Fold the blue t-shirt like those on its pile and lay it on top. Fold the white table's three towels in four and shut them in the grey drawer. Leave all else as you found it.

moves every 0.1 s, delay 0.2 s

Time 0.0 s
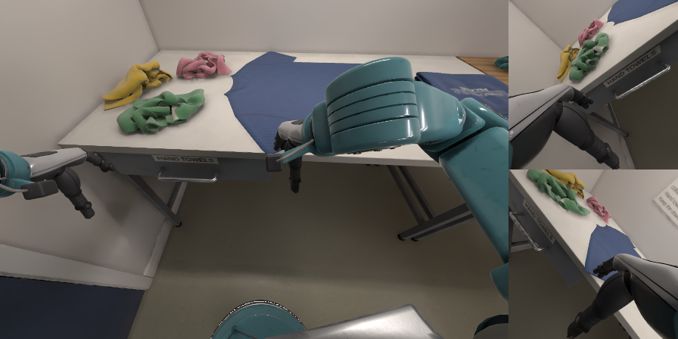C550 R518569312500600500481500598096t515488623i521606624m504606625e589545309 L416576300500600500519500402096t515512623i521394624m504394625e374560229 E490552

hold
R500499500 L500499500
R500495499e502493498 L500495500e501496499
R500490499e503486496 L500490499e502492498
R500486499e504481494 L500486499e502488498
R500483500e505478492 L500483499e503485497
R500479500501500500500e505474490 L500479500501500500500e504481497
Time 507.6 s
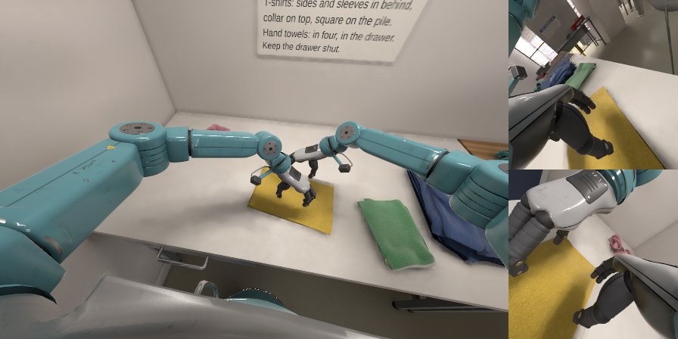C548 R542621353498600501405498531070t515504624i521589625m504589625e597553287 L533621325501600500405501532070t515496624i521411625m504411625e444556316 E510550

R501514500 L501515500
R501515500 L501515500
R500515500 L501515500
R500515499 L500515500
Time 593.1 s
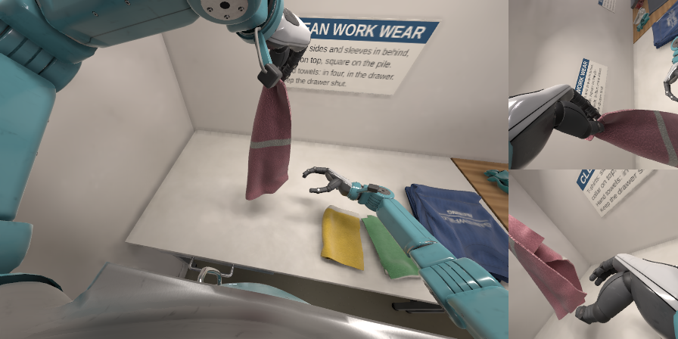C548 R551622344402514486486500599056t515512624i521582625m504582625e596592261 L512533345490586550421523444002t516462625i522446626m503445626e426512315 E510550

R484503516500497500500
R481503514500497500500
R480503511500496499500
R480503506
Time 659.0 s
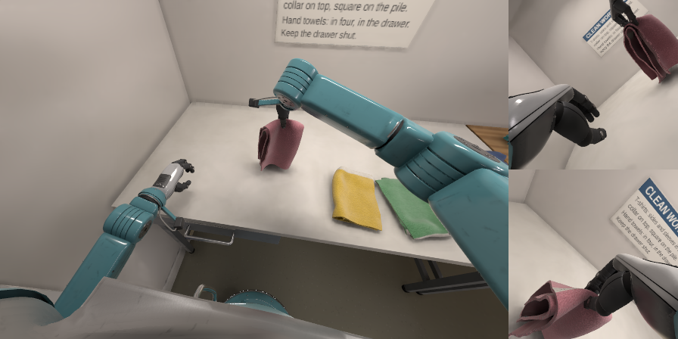C548 R522577371504598521516479596003t508530624i521545624m504550627e576548296 L446608337511579561487562422024t515473624i521434625m504434625e410601224 E510550

R495511474506500499500
R495512475506500499500
R495513475506500498500e505510496
R496514476505500498500e503509496
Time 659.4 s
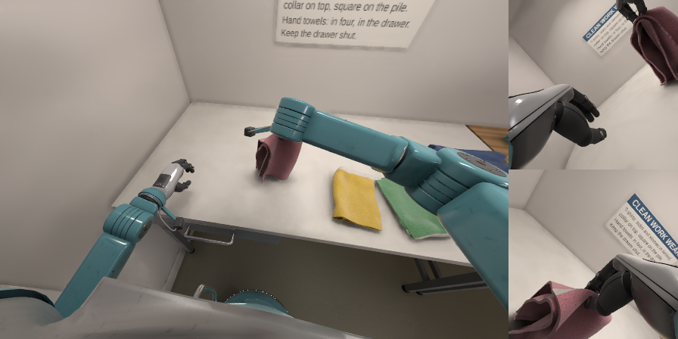C548 R521581361505595531516469594003t508530624i521545624m504551628e582554293 L446608337511579561487562422024t515473624i521434625m504434625e410601224 E510550

R496515477504500499500e502511495
R496517478504500500500e501513495
R496519478504500499500
R496519479503500499500
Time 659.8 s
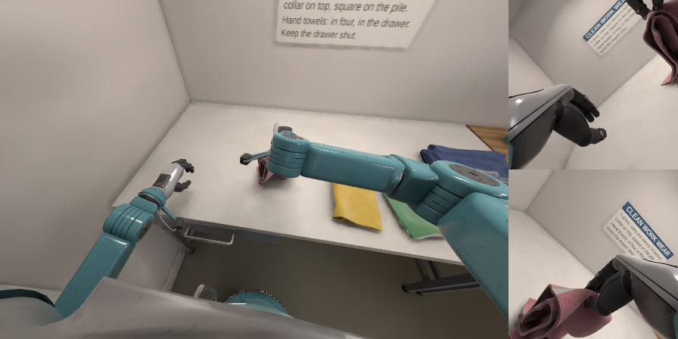C548 R519587349507592539515460590003t508531624i521546624m503551628e584559291 L446608337511579561487562422024t515473624i521434625m504434625e411601224 E510550

R496520480503500499500
R496520481504500499500
R496520481504500499500
R497521481503500499500e496512494
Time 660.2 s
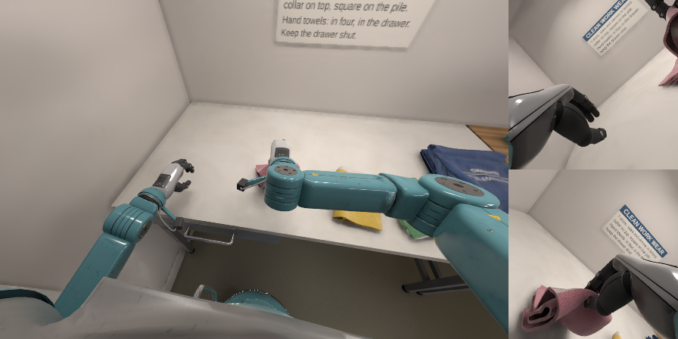C548 R518595341508589544514455588003t508531624i521546624m503551628e584565288 L446607337511579561487562422024t515473624i521434625m504434625e410601224 E510550

R497522482503500499500e496512494
R497522483503500500500e496513494
R497522483503500500500
R497521483503500499500
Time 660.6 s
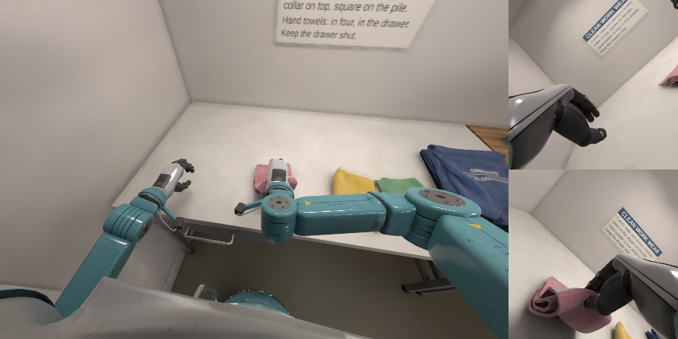C548 R516604333509587549514450586003t508531624i521546624m503551628e582571286 L446608337511579561487562422024t515473624i521434625m504434625e411601224 E510550

R497522482503500499500e495519488
R497521481503500500500e495524483
R497520481503500500500e496526480
R497520481503500499500e496525479
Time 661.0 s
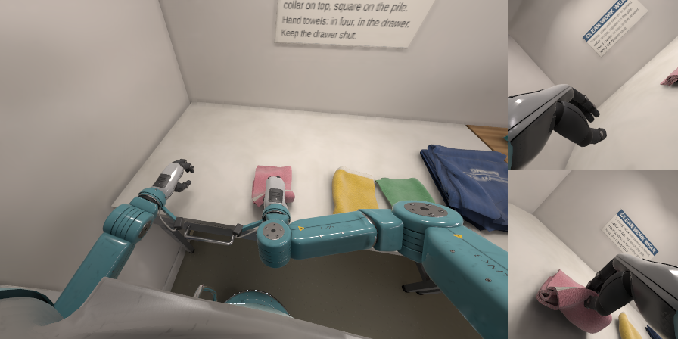C548 R515613326509584553513446583003t508531624i521546624m503551628e580578282 L446608337511579561487562422024t515473624i521434625m504434625e411601224 E510550

R496519481503500499500e495523479
R496515483503500500500e496518482
R498511488502500500500e498513486
R499506494
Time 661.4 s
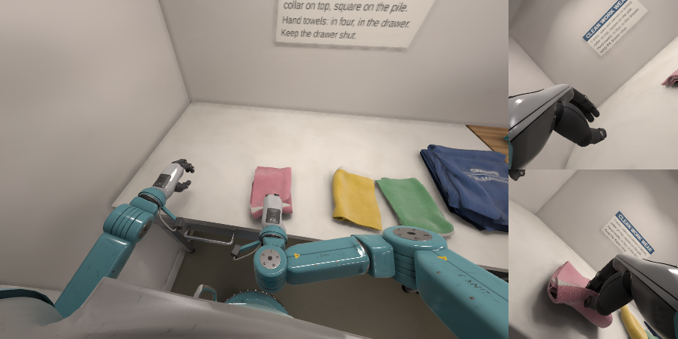C548 R514621318510582557513443581003t509531624i521546624m503551628e579588273 L446608337511579561487561422024t515473624i521434625m504434625e411601224 E510550

R500502498
hold
hold
hold
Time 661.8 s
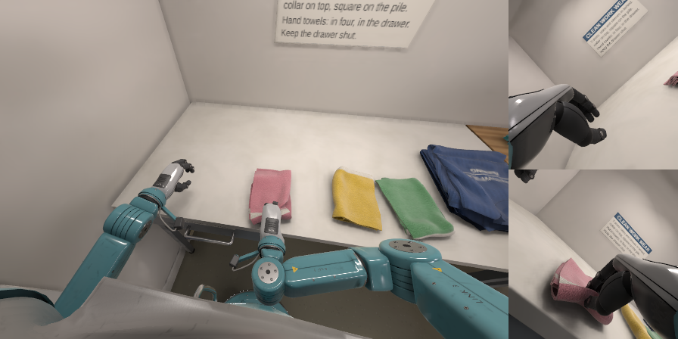C548 R513624314510581558513441580003t509531624i521546624m503551628e578592270 L446608337511579561487562422024t515473624i521434625m504434625e411601224 E510550

hold
hold
hold
hold
hold
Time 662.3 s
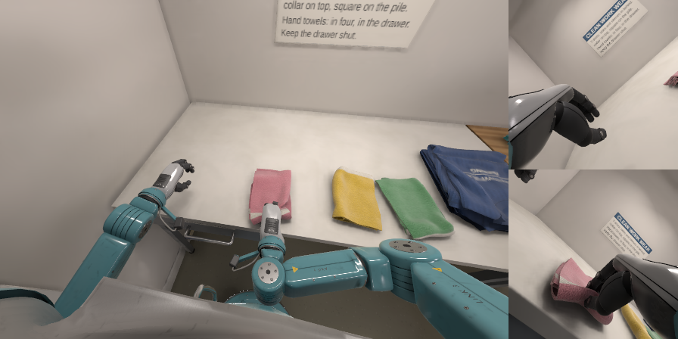C548 R513624314510581558513441580003t509531624i521546624m503551628e578592270 L446608337511579561487562422024t515473624i521434625m504434625e411601224 E510550

hold
hold
hold
hold
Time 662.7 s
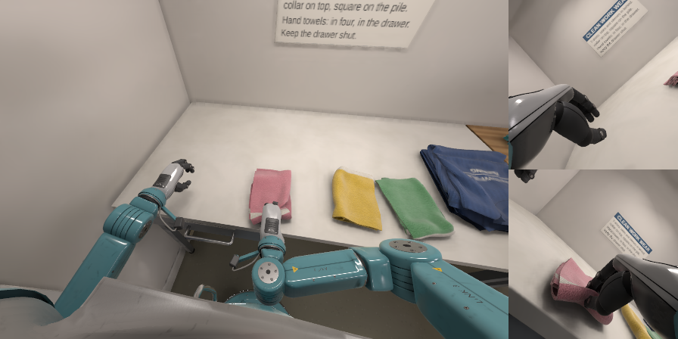C548 R513624314510581558513441580003t509531624i521546624m503551628e578592270 L446608337511579561487562422024t515473624i521434625m504434625e411601224 E510550

hold
hold
hold
hold
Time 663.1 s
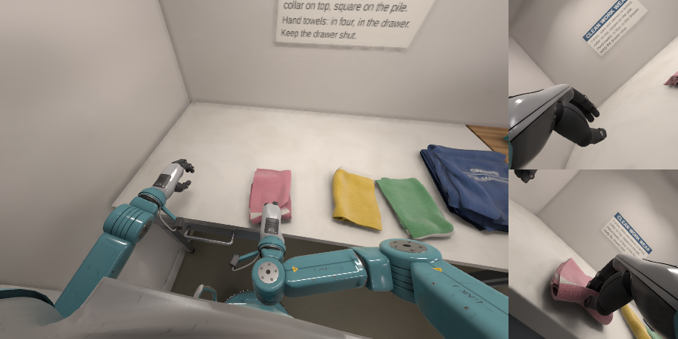C548 R513624314510581558513441580003t509531624i521546624m503551628e578592270 L446608337511579561487562422024t515473624i521434625m504434625e411601224 E510550

hold
hold
hold
hold
hold
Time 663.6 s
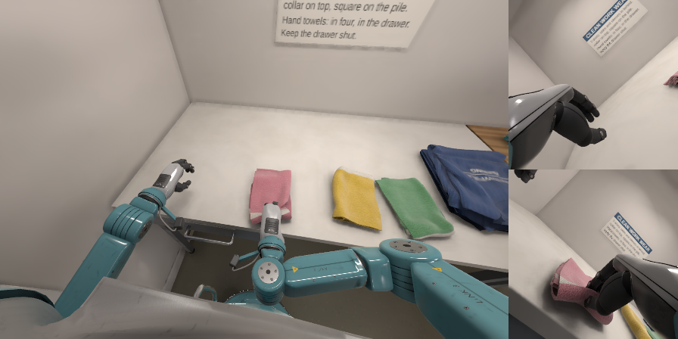C548 R513624314510581558513441580003t509531624i521546624m503551628e578592270 L446608337511579561487562422024t515473624i521434625m504434625e411601224 E510550

hold
hold
hold
hold
hold
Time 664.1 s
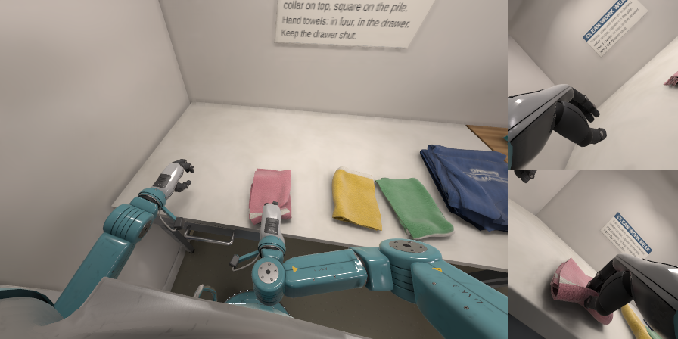C548 R513624314510581558513441580003t509531624i521546624m503551628e578592270 L446608337511579561487562422024t515473624i521434625m504434625e411601224 E510550

hold
hold
hold
hold
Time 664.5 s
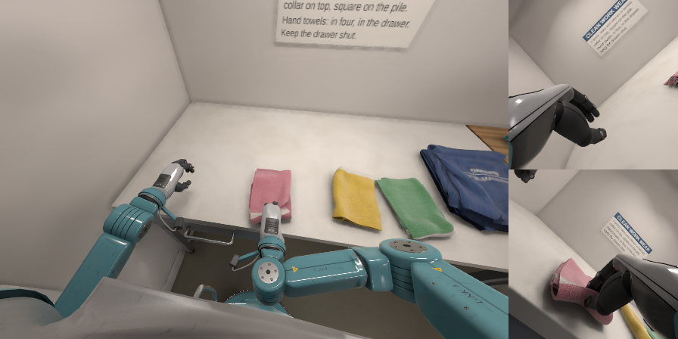C548 R513624314510581558513441580003t509531624i521546624m503551628e578592270 L446608337511579561487562422024t515473624i521434625m504434625e411601224 E510550

hold
E497500
E485498
E462496
E433493
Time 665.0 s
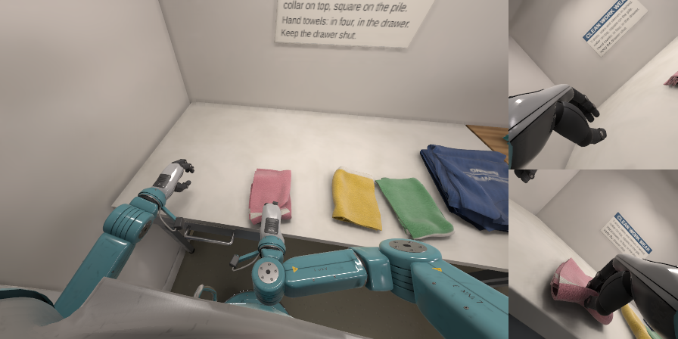C548 R513624314510581558513441580003t509531624i521546624m503551628e578592270 L446608337510579561488562422024t515473624i521434625m504434625e411601224 E510550

E403490
E378487
E358485
L500500500500500501500 E345484
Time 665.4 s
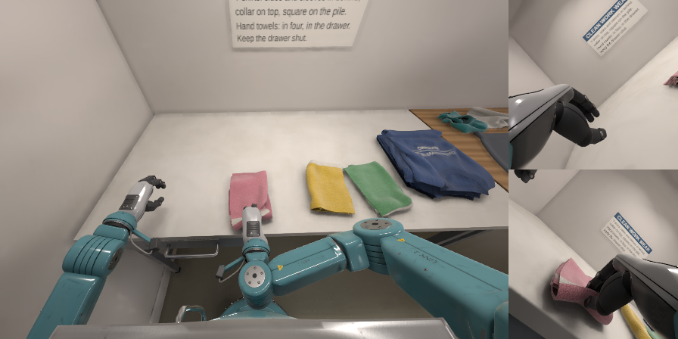C547 R493625314495581559493441581003t509531624i521546624m503551628e567592287 L422608320495579561507562421024t515473624i521434625m504434625e416602201 E496548

E340484
E342484
E352485
E369486
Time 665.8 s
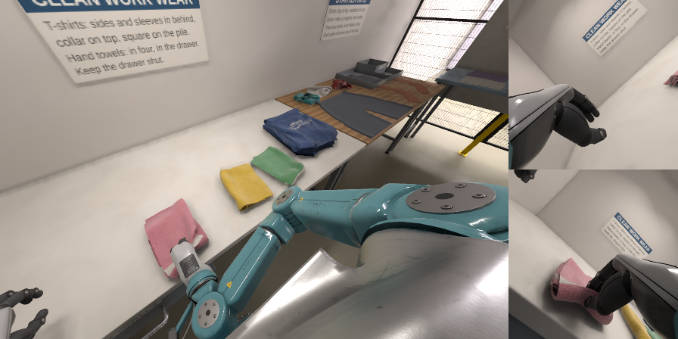C543 R445626291460581543445441559003t509531624i521546624m503551628e520594314 L385609252458579545553562442024t515473624i521434625m504434625e453603154 E458545

E393489
E422492
E454495
hold
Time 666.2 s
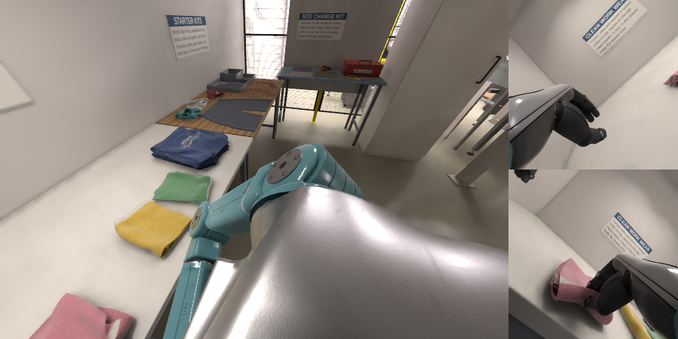C539 R421627247443581513421441518003t509531624i521546624m503551628e469595309 L395610181440579513577562483024t515473624i521434625m504434625e506604139 E423541

hold
hold
hold
hold
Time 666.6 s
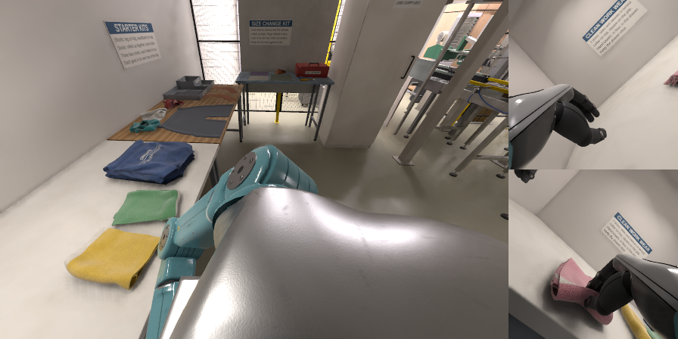C538 R420627234441581504419441505003t509531624i521546624m503551628e458595303 L404611165438579504579562495024t515473624i521434625m504434625e520604141 E414540

hold
hold
hold
hold
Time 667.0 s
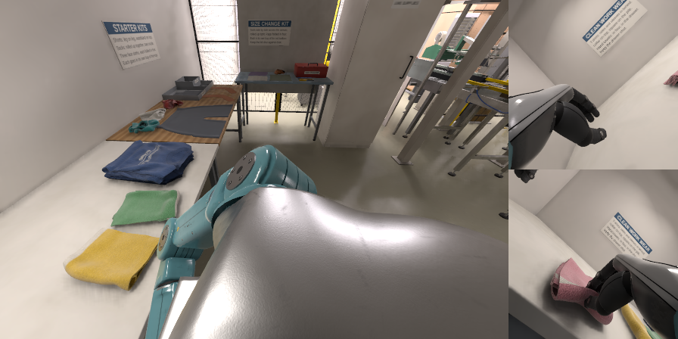C538 R420627233441581504419441505003t509531624i521546624m503551628e457595302 L404611164438579503579562495024t515473624i521434625m504434625e520604141 E414540

hold
E502500
E513500
E530500
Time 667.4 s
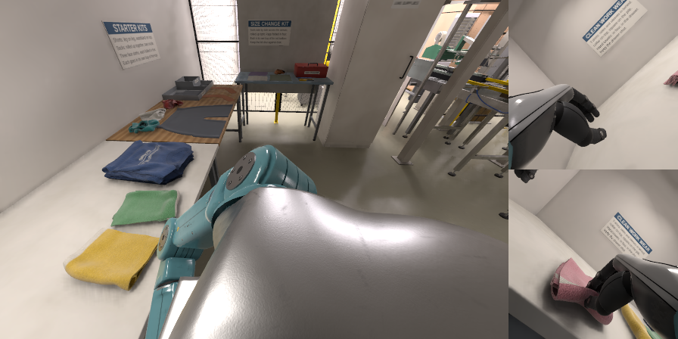C538 R420627233441581504419441505003t509531624i521546624m503551628e457595302 L404611164438579503579562495024t515473624i521434625m504434625e520604141 E414540

E552500
E575500
E596500
E616500
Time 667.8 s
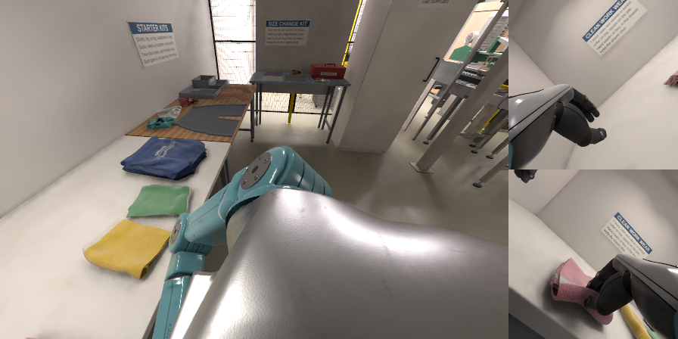C538 R421627242442581510420441514003t509531624i521546624m503551628e466595307 L397611175439579510578562487024t515473624i521434625m504434625e510604139 E420540

E634500
E649500
E662500
E671500
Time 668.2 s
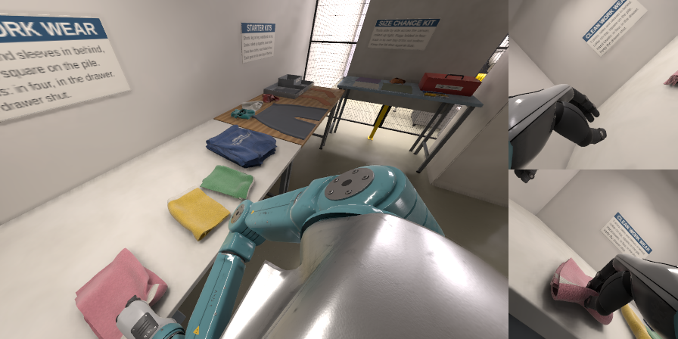C538 R435627278453581536436441549003t509531624i521546624m503551628e505595315 L384611230451579537563562452024t515473624i521434625m504434625e467604146 E448540

E678500
E681500
E681500
E677500
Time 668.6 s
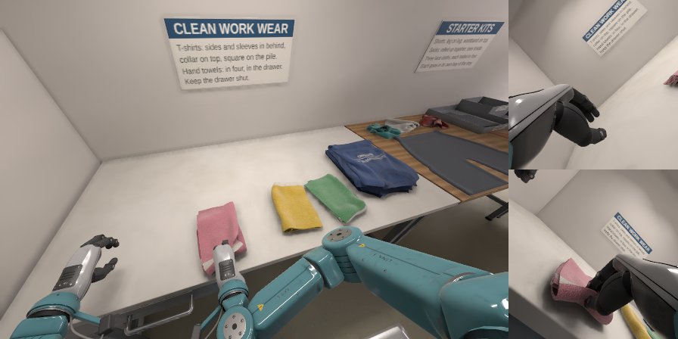C538 R477627309484581557478441578003t509531624i521546624m503551628e555595296 L407611301483579559522562424024t515473624i521434625m504434625e423604183 E485540

E670500
E659500
E646500
E631500
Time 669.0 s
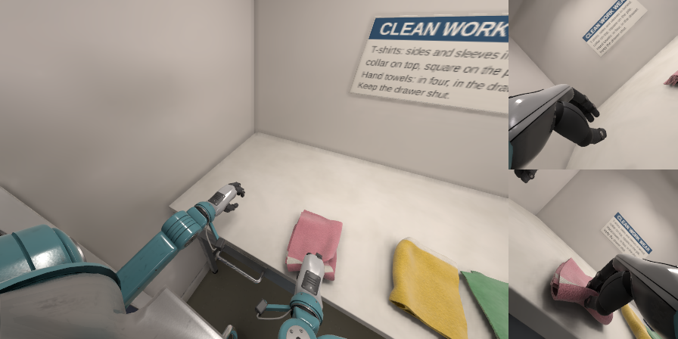C538 R547627299534581548547441566003t509531624i521546624m503551628e586595230 L497611349535579550454562436024t515473624i521434625m504434625e416604262 E536540

E613500
E592500
E570500
E547500
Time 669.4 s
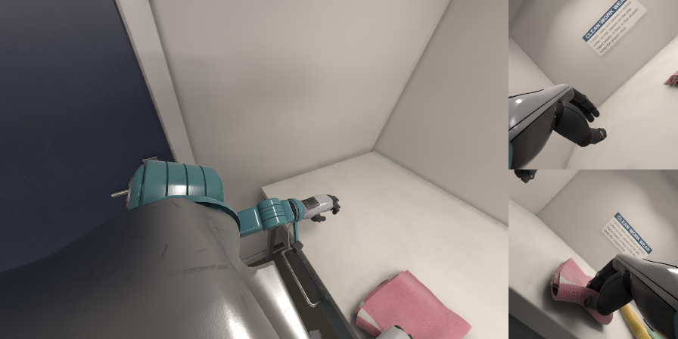C538 R578627260555581520576441528003t509531624i521546624m503551628e571595182 L566611330558579521426562473024t515473624i521434625m504434625e449604305 E571540

hold
hold
hold
hold
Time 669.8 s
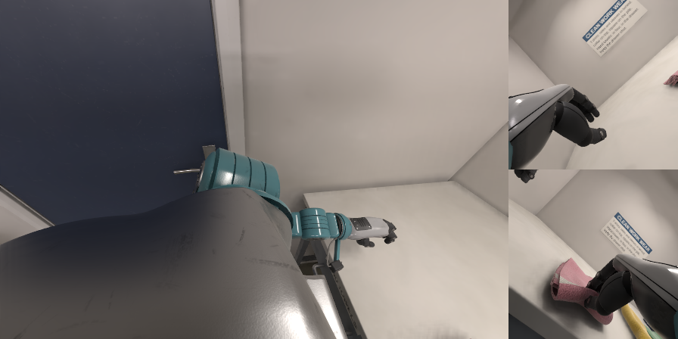C538 R583627240559581505580441508003t509531624i521546624m503551628e557595166 L588611311561579506422562493024t515473624i521434625m504434625e470604316 E585540

hold
hold
hold
hold
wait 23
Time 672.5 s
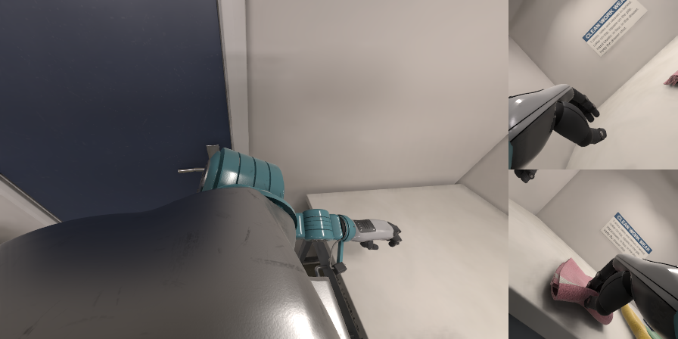C538 R583627239559581505581441507003t508531624i521546624m503551628e556595165 L589611310561579505422562494024t515473624i521434625m504434625e471604317 E586540

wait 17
E493501
E473504
E444509
E412515
E384519
E363522
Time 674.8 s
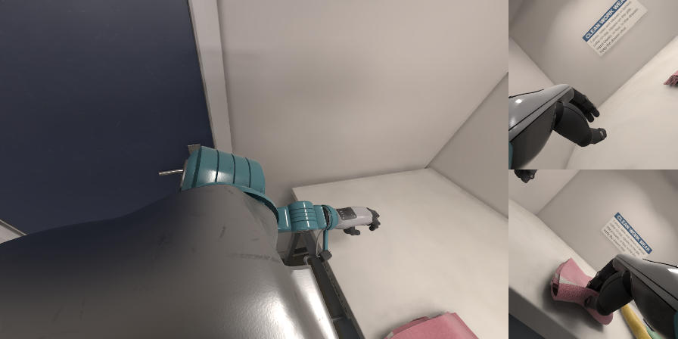C540 R581627251557581513579441518003t508531624i521546624m503551628e565595174 L577610322560579514423562482024t515473624i521434625m504434625e458604311 E578541

E352524
E352524
E363522
E384519
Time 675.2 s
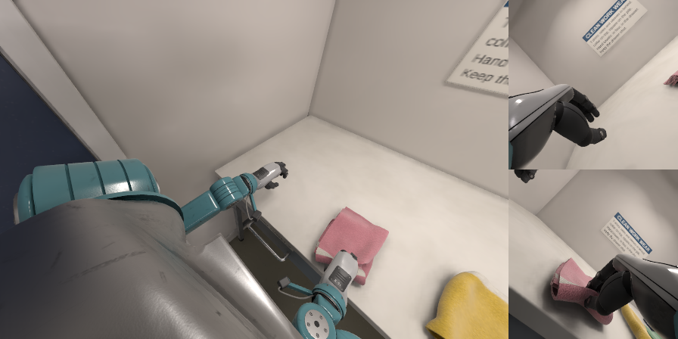C545 R556625294540581543555441560003t508531624i521546624m503551628e586593221 L512609350542579545447562442024t515473624i521434625m504434625e421602275 E543547

E414514
E448509
hold
hold
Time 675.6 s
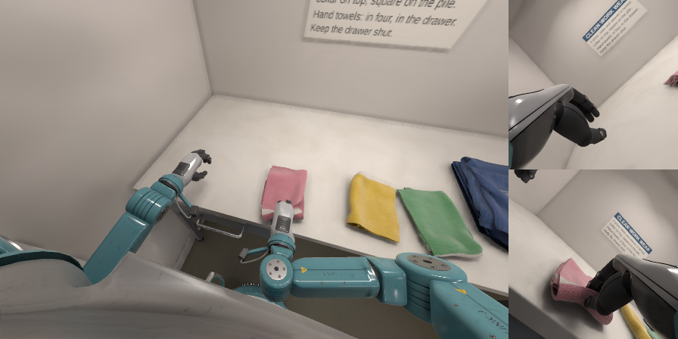C550 R520624313515581557520441578003t508531624i521546624m503551628e581591263 L456607342515579560480562424024t515473624i521434625m504434625e410601233 E515551

hold
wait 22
R500500501
R500500502 B499499500
R500500503 B498499500
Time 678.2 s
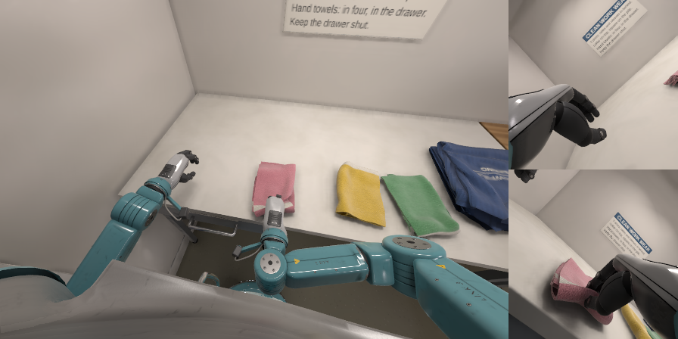C550 R516624314512581558516441579003t508531624i521546624m503551628e579591268 L450607340512579560484562423024t515473624i521434625m504434625e410601228 E512552

R499500504 B496499500
R499500505 B495498500
R499500506 B494498500
R499500507 B494498500
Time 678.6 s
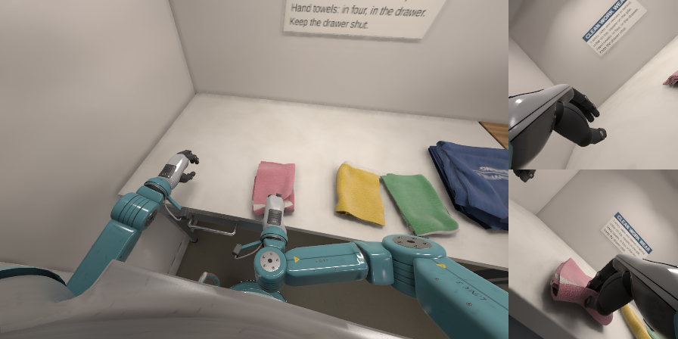C550 R516624315512581558516441579003t508531624i521546624m503551628e579591268 L450607340512579560484562423024t515473624i521434625m504434625e410601227 E512552

R498500509 B493497500
R498500510 B492497500
R499500510 B491496500
R498500511 B490496500
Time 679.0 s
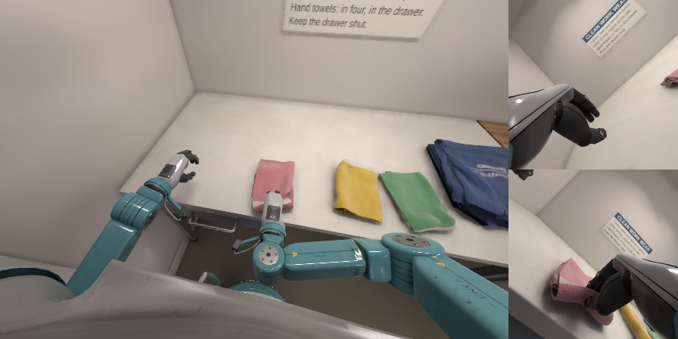C550 R515624319512581558516441579003t508531624i521546624m503551628e579591269 L450607340512579560484562423024t515473624i521434625m504434625e411601228 E512552

R498500512 B489496500
R497500513 B488496499
R497500513 B488495499
R498500514e496495507 B487495500
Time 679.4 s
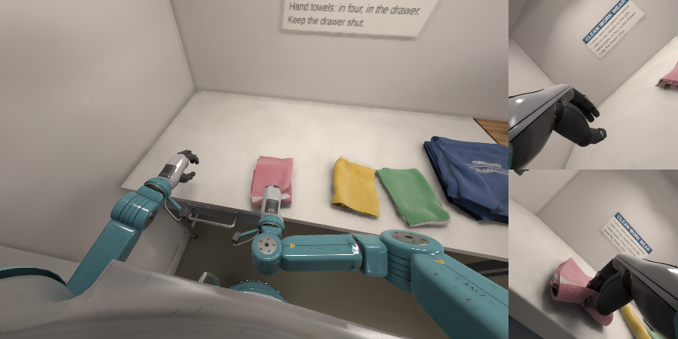C550 R514624323512581558516441579003t508531624i521546624m503551628e577590270 L450607340512579560484562423024t515473624i521434625m504434625e410601228 E512552

R498500515 B486495500
R497500515 B486495500
R497500516 B486495500
R498500517 B486494500
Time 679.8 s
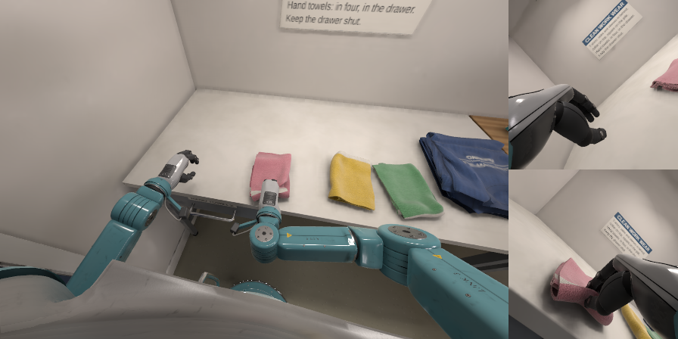C550 R513624329512581558516441579003t508531624i521546624m503551628e576588271 L450607340512579560484562423024t515473624i521434625m504434625e410601227 E512552

R497500517 B485494500
R497500517 B485494500
R497500517 B484494499
R497500517e494494507 B484494499
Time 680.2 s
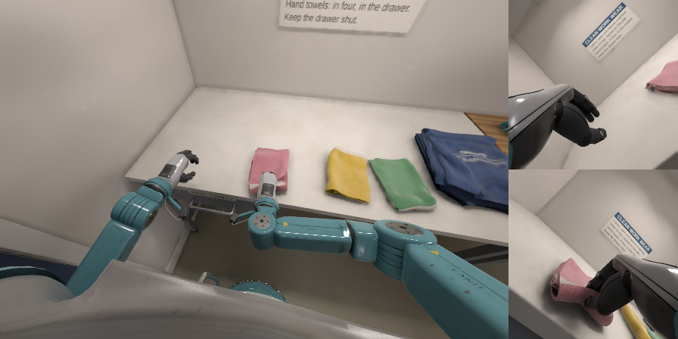C550 R512624336512581558516441579003t508531624i521546624m503551628e573587274 L450607340512579560484562423024t515473624i521434625m504434625e410601228 E512552

R497500517e494493507 B485494500
R497500517 B485494500
R497500517 B485494500
R497500517 B485494500
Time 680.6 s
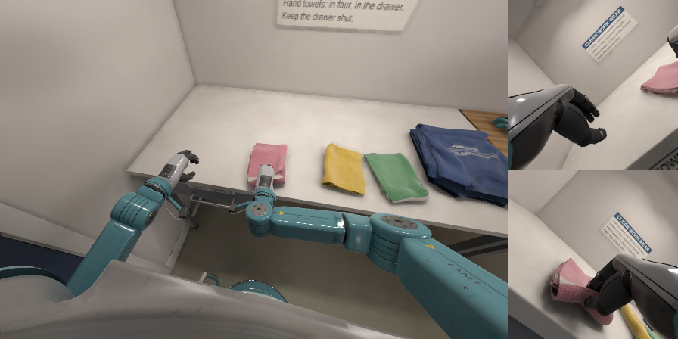C550 R511624344512581558516441579003t508531624i521546624m503551628e570585277 L450607340512579561484562423024t515473624i521434625m504434625e410601228 E512552

R497500517 B485495500
R497500516 B485495500
R497500516 B485494500
R498500515 B486494499
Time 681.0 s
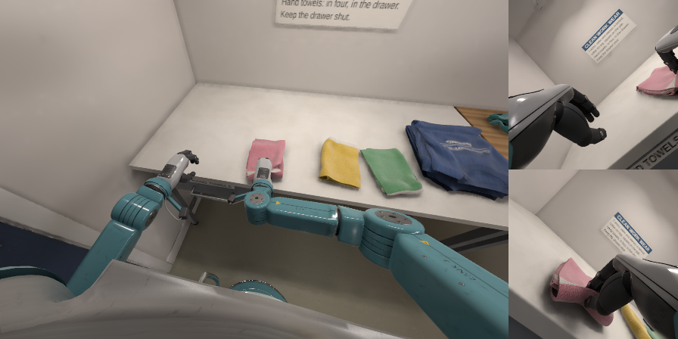C550 R509624351512581558516441579003t509531624i521546624m503551628e567584279 L450607340512579561484562423024t515473624i521434625m504434625e410601228 E512552

R498500515 B487495499
R497500515 B487496500
R497500514e492494506 B488496500
R497500512 B488495500
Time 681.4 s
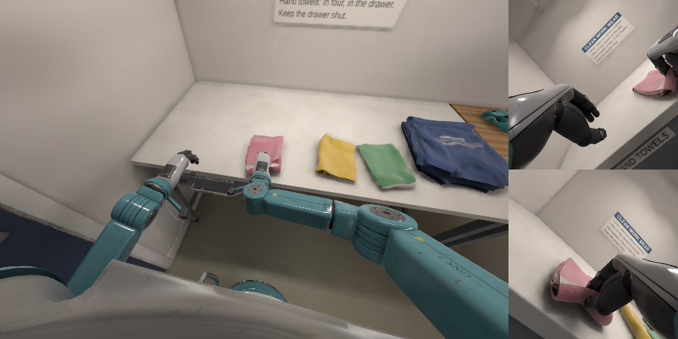C550 R508624358512581558516441579003t509531624i521546624m503551628e563582280 L450607340512579561484562423024t515473624i521434625m504434625e410601228 E512552

R499500512 B489495500
R498500511 B490496500
R498500510 B491497500
R498500509 B492497500
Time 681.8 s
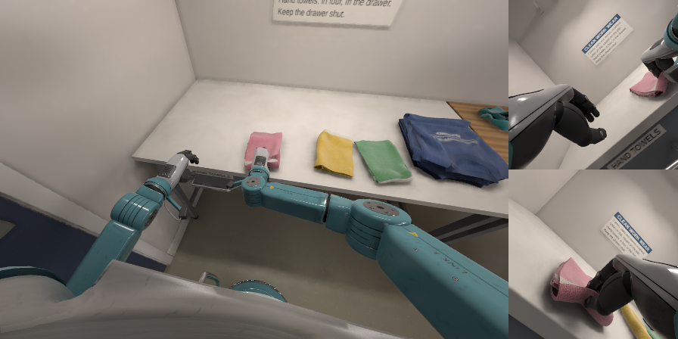C550 R507624363512581558516441579003t509531624i521546624m503551628e560580281 L450607340512579560484562423024t515473624i521434625m504434625e411601227 E512552

R499500508 B493497500
R499500507 B493497500
R499500506 B494498500
R499500505 B495499500
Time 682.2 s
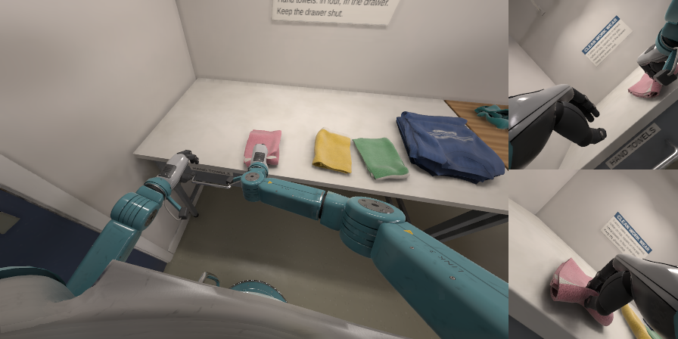C550 R506624367512581558516441579003t509531624i521546624m503551628e557579282 L450607340512579561484562423024t515473624i521434625m504434625e410601228 E512552

R499500505 B497499500
R499500503 B498499500
R500500502
hold
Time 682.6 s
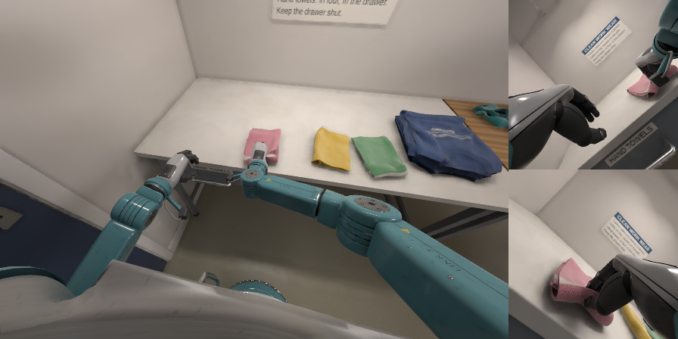C550 R506624370512581558516441579003t509531624i521546624m503551628e555578283 L450607340512579561484562423024t515473624i521434625m504434625e410601228 E512552

hold
hold
hold
R500500500 L499506500501500500500t500504500i500497500m500496500
L499512500t500506500i500494500m500494500
